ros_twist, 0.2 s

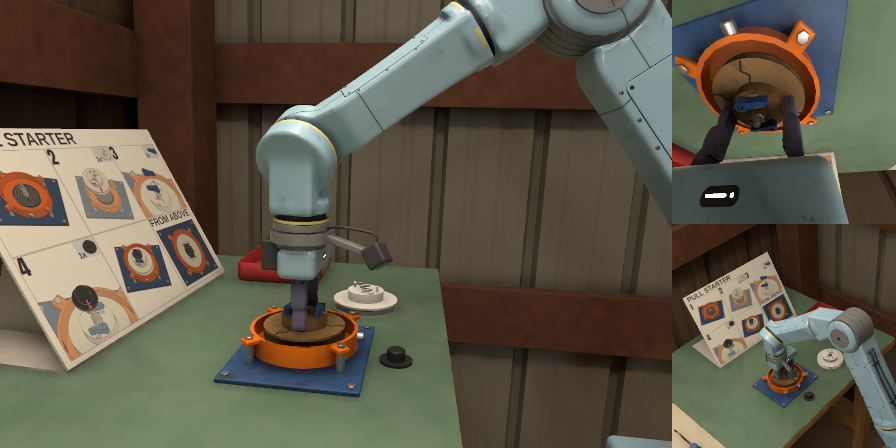R 569 -10 57, 0 0 -100, 1 100 0, 55. Base. Camera 444 552 275, 15 -97 -18, -99 -16 3

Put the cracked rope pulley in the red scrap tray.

twist: {linear: {x: 0.000, y: 0.002, z: 0.116}, angular: {x: 0.00, y: 0.00, z: 0.00}}
gripper: {position: 0.045}
cmd_vel: {linear: {x: 0.000, y: 0.000}, angular: {z: 0.00}}
